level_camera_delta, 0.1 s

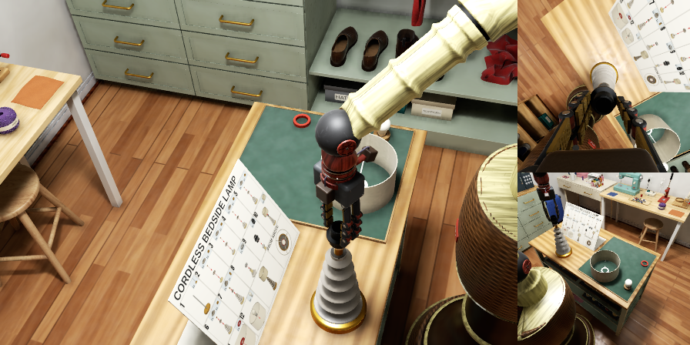R 71 1036 754, 1 100 0, -66 0 75, 47. Base. Camera 1383, -7 75 66, 100 9 0

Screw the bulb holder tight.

R500500500499467500484
